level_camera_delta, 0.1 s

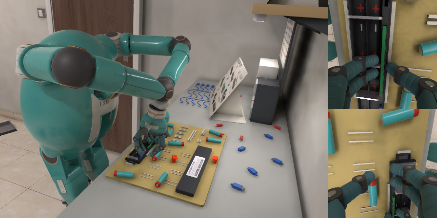R -30 482 767, -17 98 6, -93 -18 32, 22, tips 0 -20 146, 12 19 147, -12 19 146. L -10 516 909, -11 99 3, 93 12 -36, 10, tips 0 14 145, 12 -13 146, -12 -13 146. Base. Camera 550, 2 38 92, 100 -6 0

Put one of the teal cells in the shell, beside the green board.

R500500500500500500499t500500500i500500500m500500500 L500495500500500500501t500501501i500500500m500500500 B500500500
